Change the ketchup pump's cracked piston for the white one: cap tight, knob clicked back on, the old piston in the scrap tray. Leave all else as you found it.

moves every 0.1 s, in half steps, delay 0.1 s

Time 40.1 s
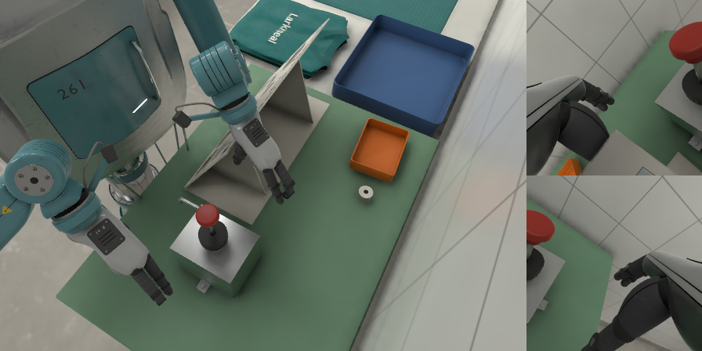C558 R451652302500600500572500430096t515488623i521606624m504606625e375631282 L498658347500600500428500570096t515512623i521394624m504394625e480659417

hold
L509496501e513496501
L522490502e535488505
L546480510e550482508
L570472520500502500500
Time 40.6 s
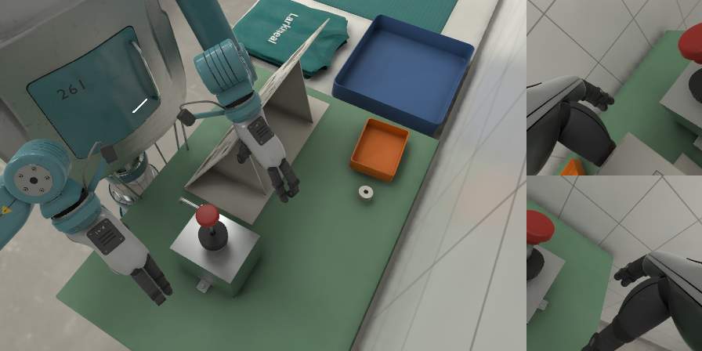C558 R451652302500600500572500430096t515488623i521606624m504606625e375631282 L501657347500600500428500570096t515512623i521394624m504394625e483658418

L580472539502506497500
L579482559504514493500
L572492574507520493500
L570496580507522493500
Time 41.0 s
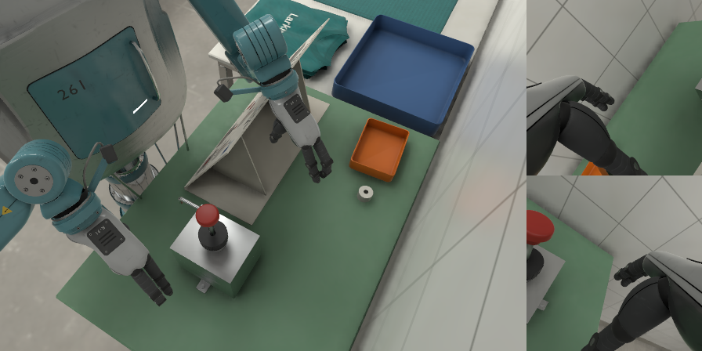C558 R451652302500600500572500430096t515488623i521606624m504606625e375631282 L517652357503600502433501574096t515512623i521394624m504394625e493654424

L567498580505520492500
L564500578505518492500
L552500564506516494500
L538498545505512496500
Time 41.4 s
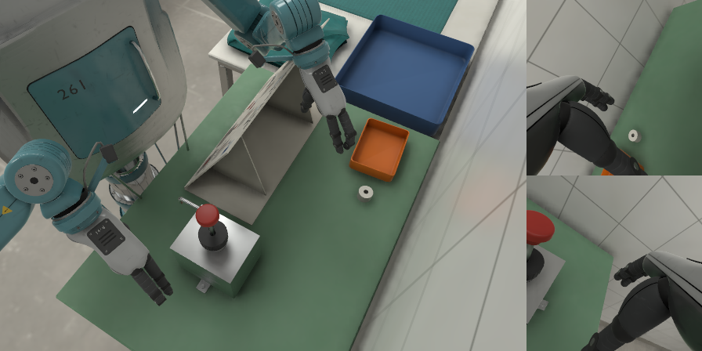C558 R451652302500600500572500430096t515488623i521606624m504606625e375631282 L531652374509599505445501583096t515512623i521394624m504394625e498651442

L523500524
L508500510
hold
hold
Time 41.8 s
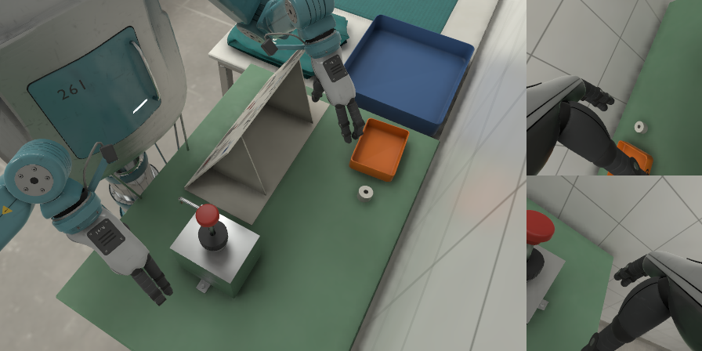C558 R451652302500600500572500430096t515488623i521606624m504606625e375631282 L534652379510599506448500585096t515512623i521394624m504394625e499648449

hold
Le511486516
Le528462541
Le542442557
Le545430559
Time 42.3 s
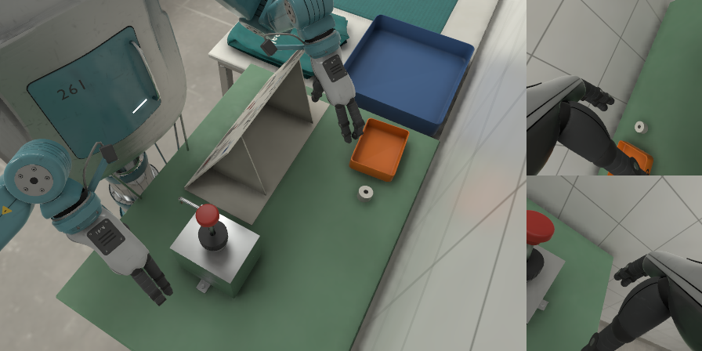C558 R451652302500600500572500430096t515488623i521606624m504606625e375630282 L534652378511599507448500585096t515512623i521394624m504394625e501645453

Le544424554
Le539422546
Le535422539
Le532422532
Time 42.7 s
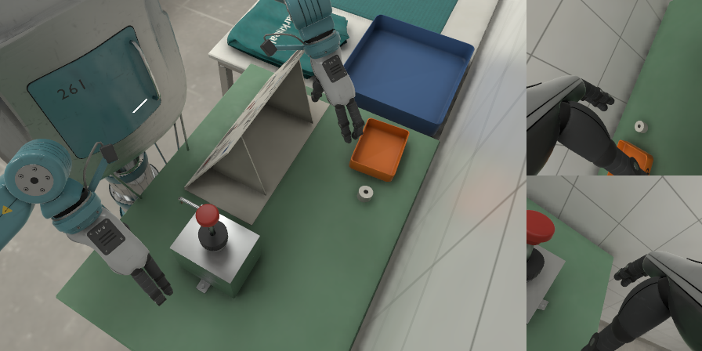C558 R451652302500600500572500430096t515488623i521606624m504606625e375630282 L534652378511599507448500585096t515512623i521394624m504394625e510630463

Le527426524
Le523432517
Le519440512
L502502501e515446510
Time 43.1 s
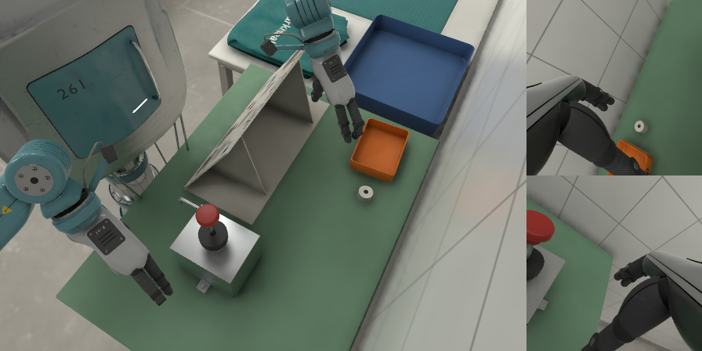C558 R451652302500600500572500430096t515488623i521606624m504606625e375630282 L534652378511599507448500585096t515512623i521394624m504394625e516614468

Le512452507
Le510458504
Le508464503
Le506470502
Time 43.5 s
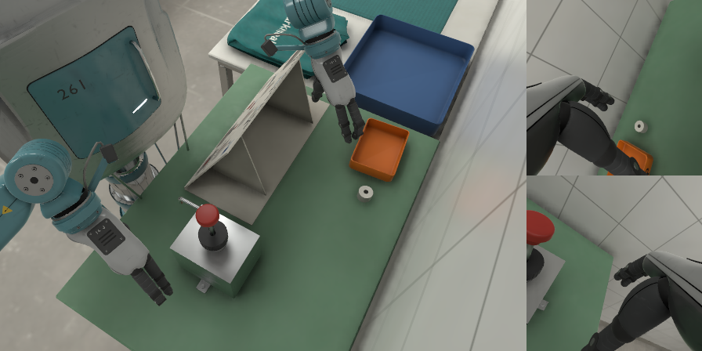C558 R451652302500600500572500430096t515488623i521606624m504606625e375630282 L535652378511599507448500585096t515512623i521394624m504394625e519604470

Le506472499
Le506472499
hold
Le504480498
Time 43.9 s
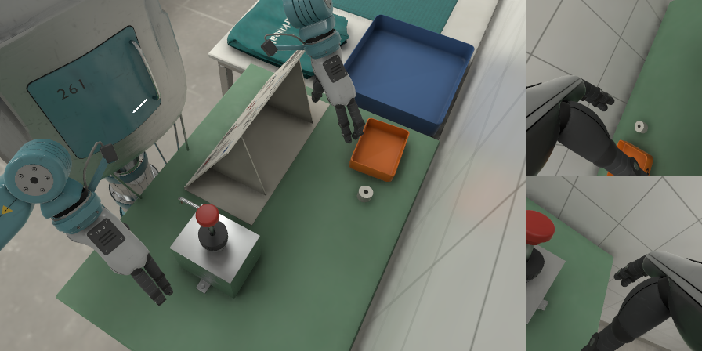C558 R451652302500600500572500430096t515488623i521606624m504606625e375630282 L535652378511599507448500585096t515512623i521394624m504394625e520598469

Le504474500
hold
Le504478498
hold
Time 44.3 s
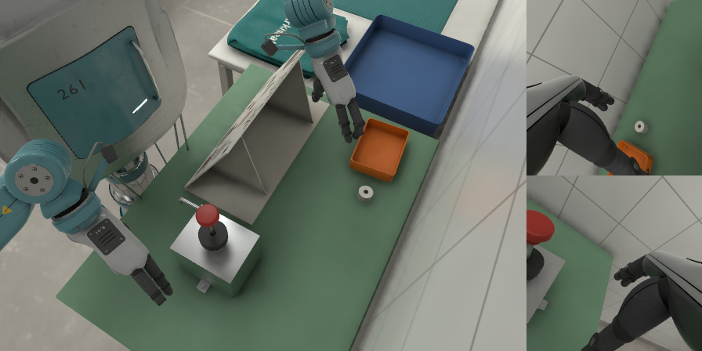C558 R451652302500600500572500430096t515488623i521606624m504606625e375631282 L535652378511599506448500585096t515512623i521394624m504394625e521594469

L500498500e504478498
Le503480499
hold
hold
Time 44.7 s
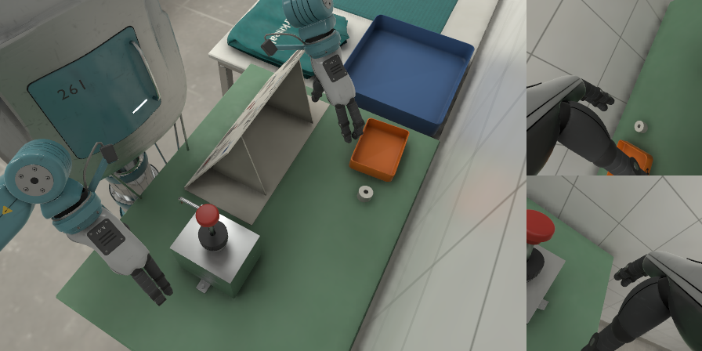C558 R451652302500600500572500430096t515488623i521606624m504606625e375631282 L535652379511599506448500585096t515512623i521394624m504394625e521590468

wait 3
Ri501500500
Rm501500500
Ri502500500m502500500
Rm502500500
hold
hold
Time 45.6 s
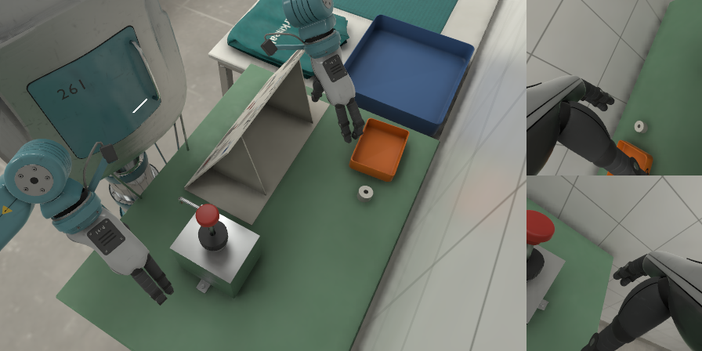C558 R451652302500600500572500430096t515488623i523606624m506606625e375630282 L534652379511599507448500585096t515512623i521394624m504394625e521589468

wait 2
B498502497
B493510486
B484522470
B476533454
B470541443
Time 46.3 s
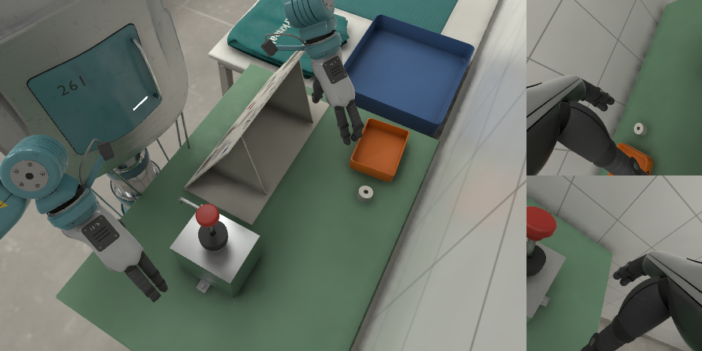C558 R447653304500600500569500427096t515488623i523606624m506606625e371630289 L534652377511599507452500588096t515512623i521394624m504394625e525589469

B468546438
B468545439
B472539446
B479529459
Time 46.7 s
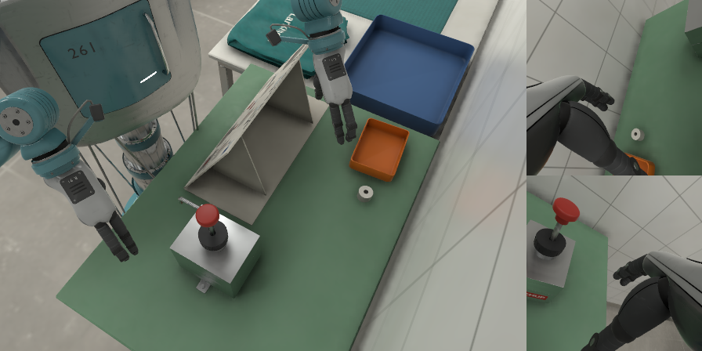C558 R435652323500600500555500416096t515488623i523606624m506606625e357630320 L534652379512599504468500595096t515512623i521394624m504394625e541589469

B488517476
hold
hold
hold
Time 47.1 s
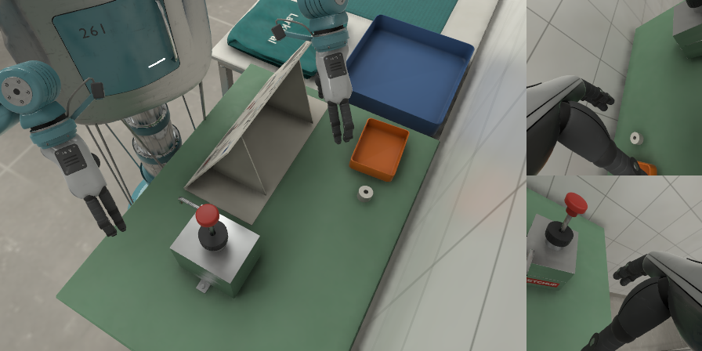C558 R431652331500600500547500412096t515488623i523606624m506606625e353630335 L534652379512599503477500597096t515512623i521394624m504394625e549589468

hold
hold
hold
hold
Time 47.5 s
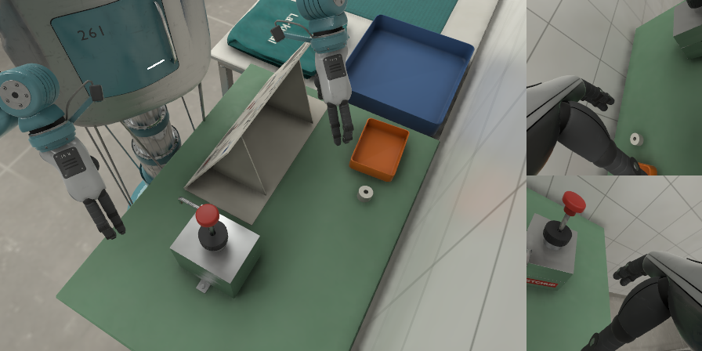C558 R431652330500600500548500412096t515488623i523606624m506606625e353630334 L534652379512599503476500597096t515512623i521394624m504394625e548589468

hold
R500508500e505528512 L500508500e499522502
R500524500e514564524 L500524500e499552504
R500540500e520590532 L500540500e498572506
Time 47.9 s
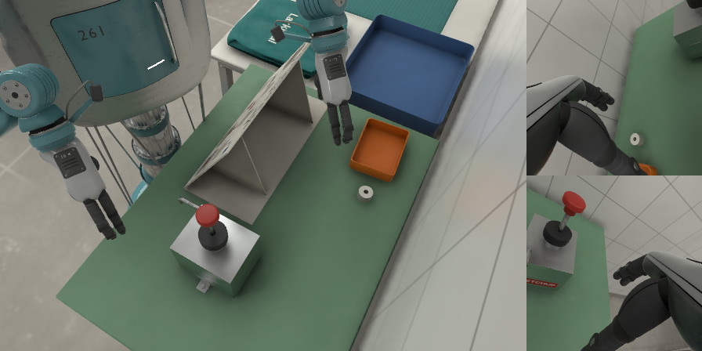C558 R431653330500600500548500412096t515488623i523606624m506606625e353632335 L534652378512599503476500597096t515512623i521394624m504394625e548591468

R500542500e523592531 L502542501e498574506
R500534500e525580531 L502534501e498562506
Re525560531 L500516500e497544503
Le498522501
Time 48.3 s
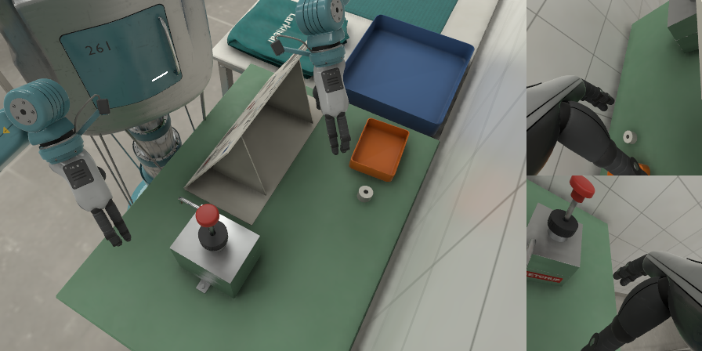C558 R431661330500600500548500412096t515488623i523606624m506606625e357651342 L534660379512599503476500597096t515512623i521394624m504394625e548605469

hold
R500502500
hold
hold
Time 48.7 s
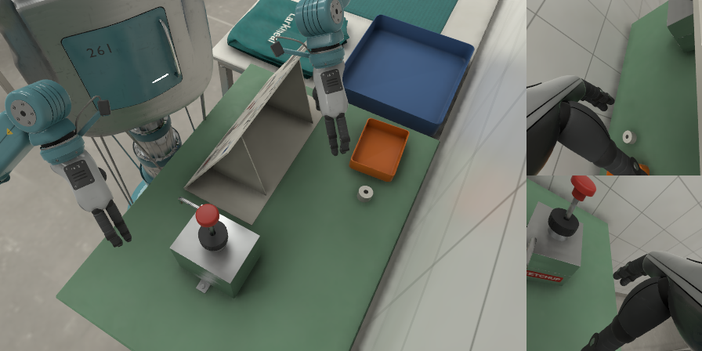C558 R431661330500600500548500412096t515488623i523606624m506606625e359654344 L534661379512599503476500597096t515512623i521394624m504394625e548608470

hold
Le502490501
Le503480497
hold
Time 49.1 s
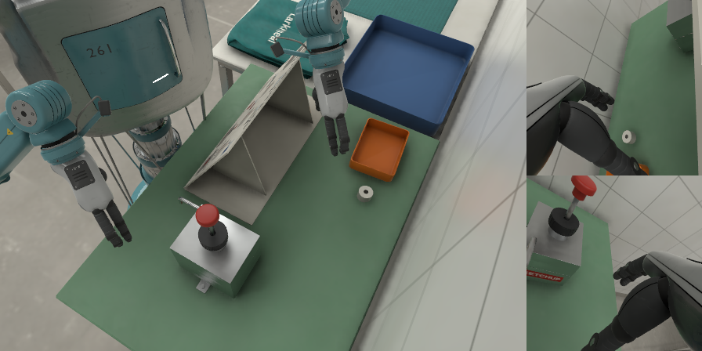C558 R431661330500600500548500412096t515488623i523606624m506606625e359654344 L534661379512599503476500597096t515512623i521394624m504394625e548607469

Le502484499
Le503480497
hold
Le502484499
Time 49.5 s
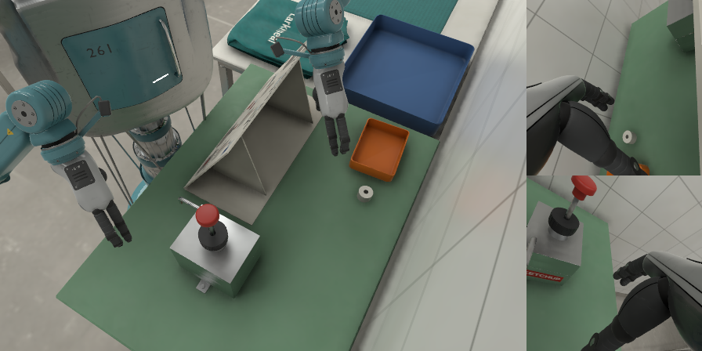C558 R431661330500600500548500412096t515488623i523606624m506606625e359654344 L534661378512599503476500597096t515512623i521394624m504394625e548603469

hold
Le503478497
hold
Le503480497
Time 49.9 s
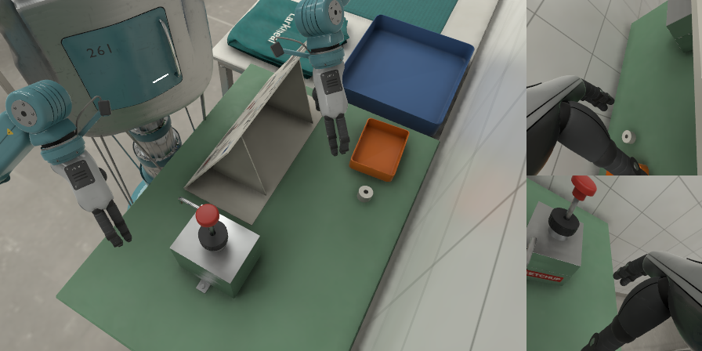C558 R431661331500600500548500412096t515488623i523606624m506606625e359654344 L534661378512599503476500597096t515512623i521394624m504394625e549600468

Le502480492
Le503476495
Le502480494
Re503504505 Le500478494
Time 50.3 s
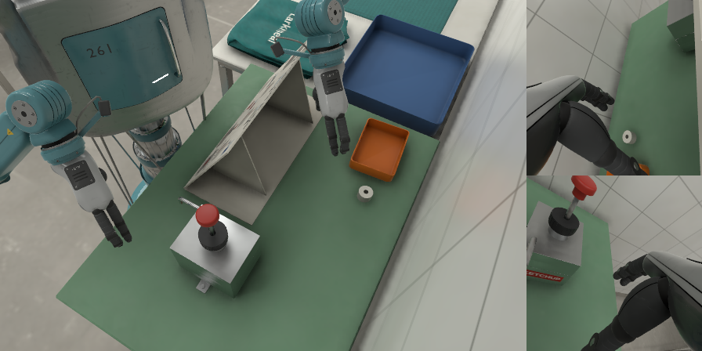C558 R431661330500600500548500412096t515488623i523606624m506606625e359654344 L534661378512599503476500597096t515512623i521394624m504394625e549596467

hold
hold
hold
R504496499500494500500t500503501i501494501m500497500 L495492488t500497501i500503501m500503500
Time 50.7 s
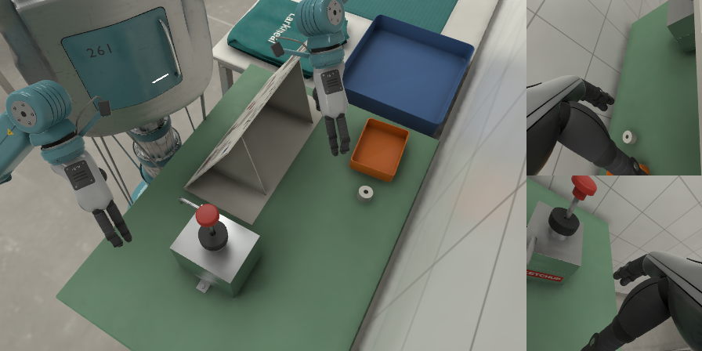C558 R431661330500600500548500412096t515488623i523606624m506606625e359654345 L534661378512599503476500597096t515512623i521394624m504394625e549593466

R507490498500488500500t500508501i501488501m500491500 L491480473499498502500t500492501i500508501m500509500
R511484497500478500500t500511501i500486501m500488500 L485462448499494504500t500489501i500511501m500512500e506482446
R518478496500470500500t500512500i500488500m500488500 L477448432499492504500t500489500i500511500m500512500e504474429
R521474497500466500500t500511500i500496500m500489500 L471440420499492504500t500491501i500505501m500502500
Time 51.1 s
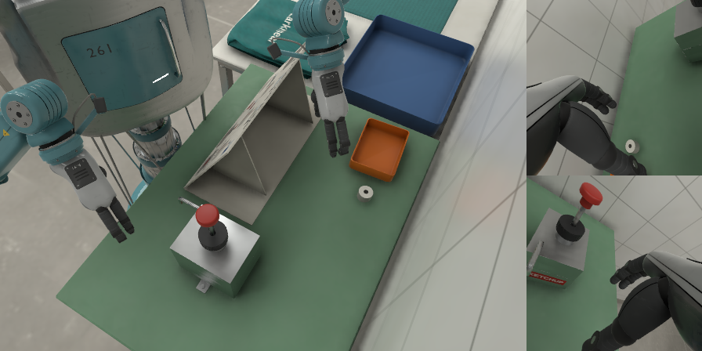C558 R433659330500600500558500418082t515497624i524592626m506596625e359653343 L531655371510599503474500596084t515503625i521404626m504404625e550591460

R522470495501464498500t500505500i500497500m500495500 L470436416497492505500t500499500i500501500m500501500
R522472495501462498500t500502500m500499500 L470434416497492505500t500494500i500503500m500502500
R520472495500462500500t500507500i500495500m500498500 L472434418498492506500t500483500i500511500m500508500
R522472495500464500500t500502500i500499500 L472436418499492504500t499500500i500501500m500502500
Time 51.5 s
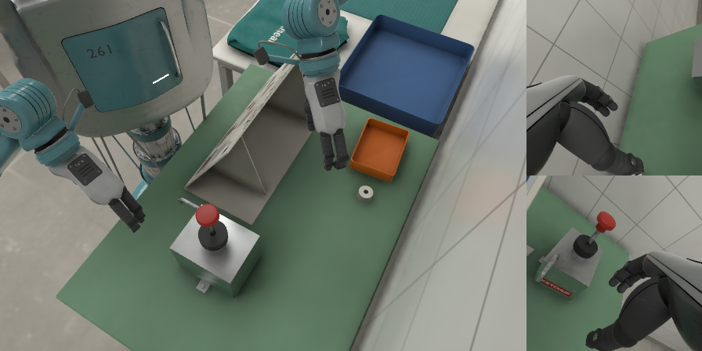C558 R437653329500600500577500436069t515504624i524588626m506590625e361650339 L525642354507600502468500595073t515496625i521409626m504407625e549583442

R522472495501464498500t500507500i500498500m500496500 L472436416497492503500t500505500
R521472497501464498500t500498500i500501500m500499500 L470436416497492505500
R521472497500462500500i500501500 L472436418497490505500m500499500e459462429
R522472495500462500500 L472438418497492503500
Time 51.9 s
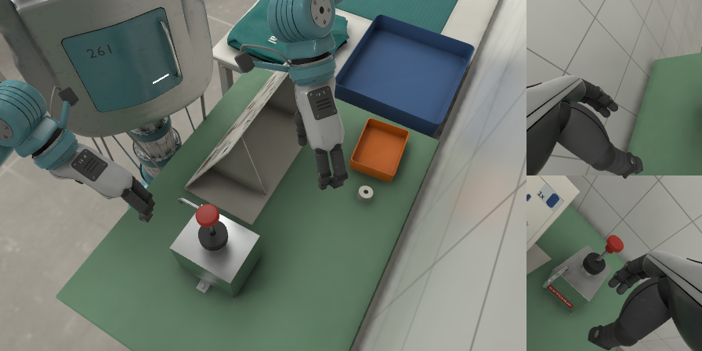C558 R442647329500600500591500459063t515509624i524586626m506587625e363645335 L519628336503600502462499593073t515497625i521409626m504409625e543575426

R522474495500464500500 L475442423497492503500
R524478496500464500500 L480456441497494503500
R526478496500464500500 L487470462498496501500
R528480497501464498500 L494486482
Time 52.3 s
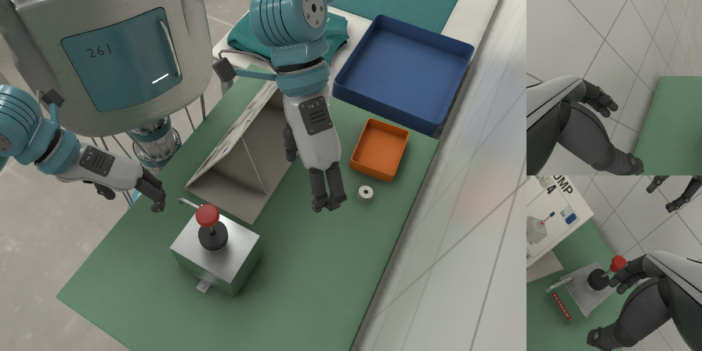C558 R447642328500600500599500485066t515506624i524587626m506587625e368640331 L515618322500600500457500590074t515498625i521409626m504409625e534570413

R535482495501464498500
R548484492500462500500
R561486489500462500500
R569492489500464500500
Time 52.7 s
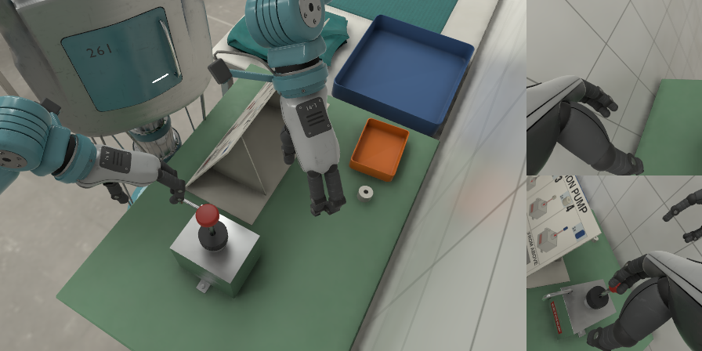C558 R455638327500600500599500512066t515506624i524587626m506587625e375636329 L514616320500600500457500590074t515498625i521409626m504409625e532569410

R571498488500464500500
R571500488500464500500
R569500489499466498500e557452494
R552500491499476498500e539456494
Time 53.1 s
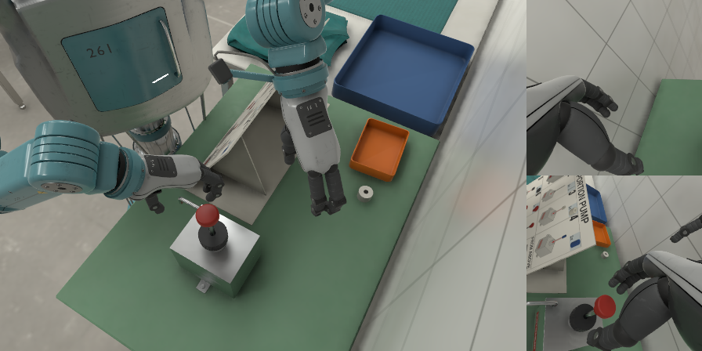C558 R470638325500600501592500538066t515506624i524587626m506587625e390629328 L514616320500600500457500590074t515498625i521409626m504409625e532569410

R533500492498484499500e529472499
R516500496
hold
hold
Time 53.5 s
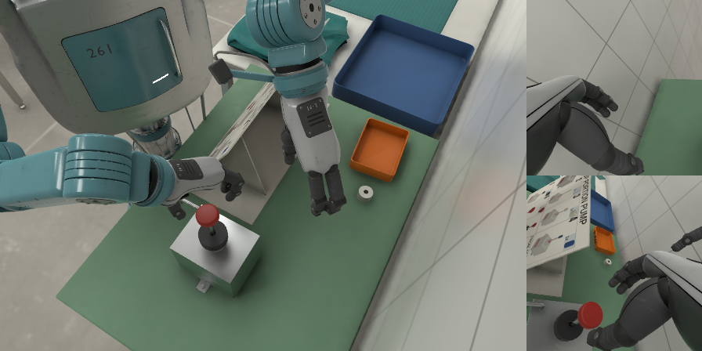C558 R476638323500600500588500548066t515506624i524587626m506587625e397622328 L514617320500600500457500590074t515498625i521409626m504409625e532569411

hold
R498516499t500502500i500498500m500498500
R498534501t500506500m500497500
R496552501t500502500m500498500
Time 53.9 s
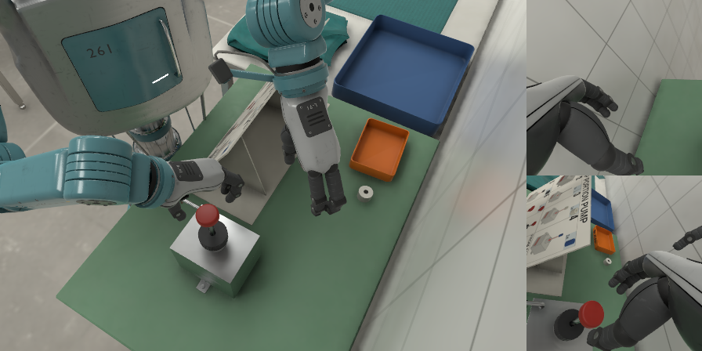C558 R476640323500600500588500547064t515507624i524586626m506586625e397623328 L514616320500600500457500590074t515498625i521409626m504409625e532569411

R496562499t500505500i500496500m500495500
R496558499i500496500
R498542499t500506500i500493500m500493500
R500522500t500510500i500490500m500490500
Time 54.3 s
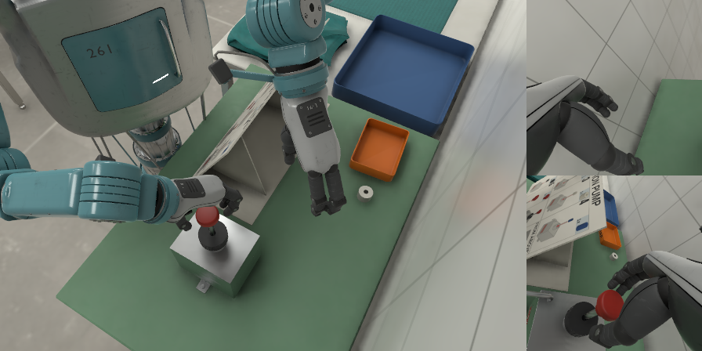C558 R475651323500600500588500547055t515512624i524582626m506581625e394629329 L514617320500600500457500590074t515498625i521409626m504409625e532569411

R502510501t500511500i500488500m500488500
Rt500510500i500487500m500488500
R500500500t500510500i500487500m500488500
Rt500510500i500488500m500488500
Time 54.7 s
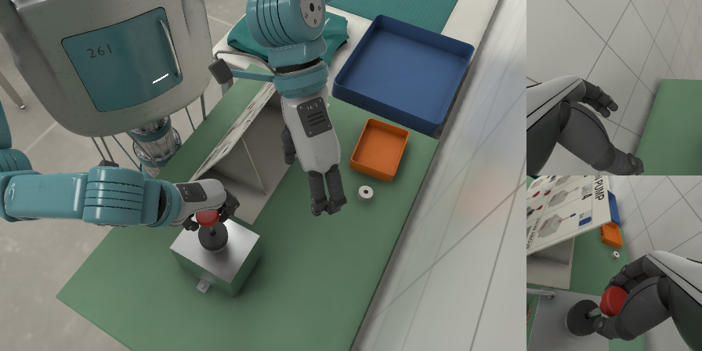C558 R476653323500600500588500547030t515523625i524568626m506568626e393631330 L514616320500600500457500590074t515498625i521409626m504409625e532569411

Rt500510500i500493500m500494500
Rt500502499i499496499m500499499
Rt502517494i498490496m500494496
Rt503530487i497483493m499487493
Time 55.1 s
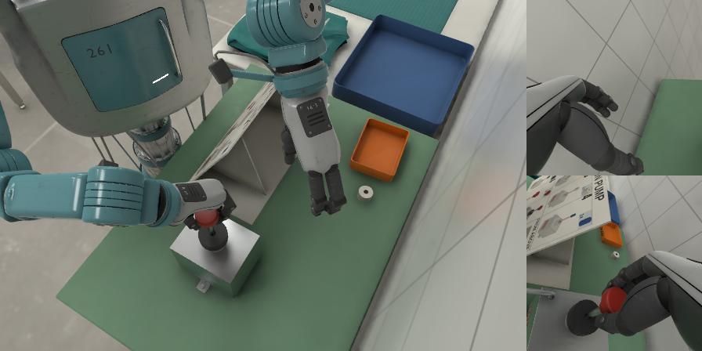C558 R476653323500600500588500547021t515527625i524563626m506562626e393631330 L514617320500600500457500590074t515498625i521409626m504409625e532569411

Rt505537483i497480492m499483492
Rt504533485
R498496499500500500500t504531486i496480492m500484492
R498488499
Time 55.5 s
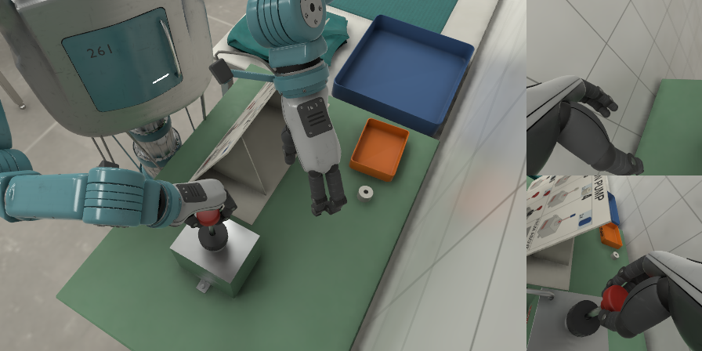C558 R476653323501600500588499547013t515533623i526561625m505560624e393631330 L514617320500600500457500590074t515498625i521409626m504409625e532569411

R498478499
R500464500
R500456500
R498452499
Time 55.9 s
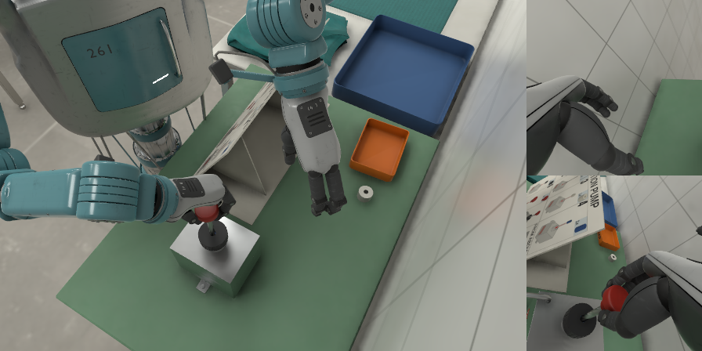C558 R476648323501600500588499547013t515532623i525561625m506560624e394629329 L514617320500600500457500590074t515498625i521409626m504409625e532569411

R498452499
R499460502
R502472501e502476492
R500486500e498482493
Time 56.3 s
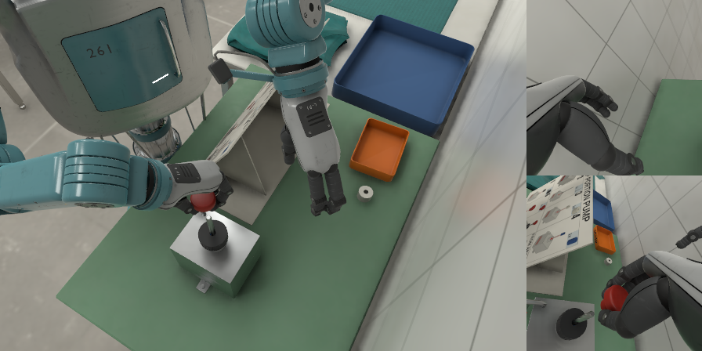C558 R476639323500600500588500547012t515533623i525561625m506559624e396624328 L514616320500600500457500590074t515498625i521409626m504409625e532569411

hold
hold
hold
hold
R487504493500502500500 L487508503i500499500m500501500
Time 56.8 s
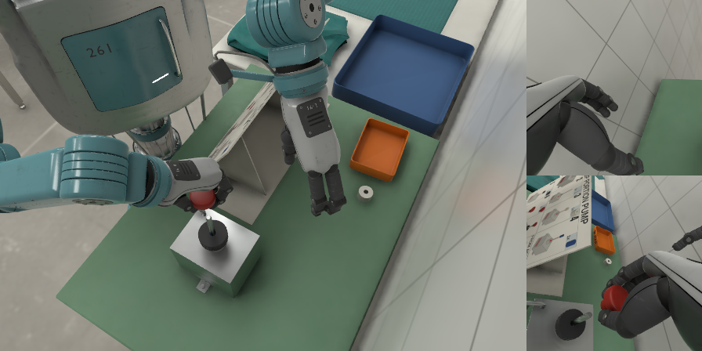C558 R476638323500600500588500547012t515533623i525561625m506559624e395622327 L514617320500600500457500590074t515498625i521409626m504409625e532569411

R469510484500506500500 L470520504t500492500i500504500m500503500
R444518469500512500500 L443536504500502500500t500499500i500499500m500501500
R422526457500516500500 L422550504500504500500t500490500i500506500m500504500
R409530451502518501500 L409558507t500503500i500499500m500499500e476508467
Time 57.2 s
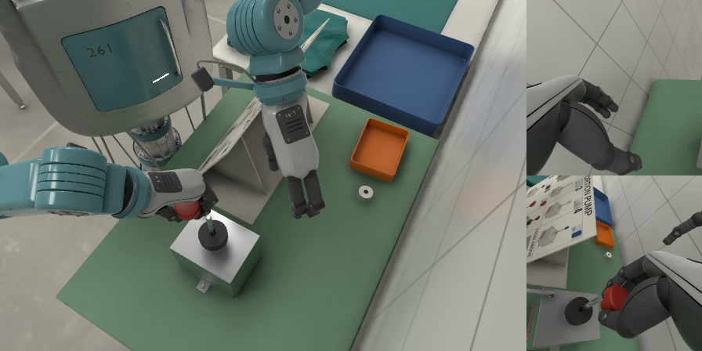C558 R468641319500600500591500542012t515533623i525561625m506559624e389624326 L506622321500600500458500591069t515494625i521410626m504410625e531570409

R407532451502520501500t505531487i495480492 L407558509500504500500e468504463
R411538452500522500500 L407560509
R419550456500522500500 L409560507501504502500
R433570464499522502500 L421566508
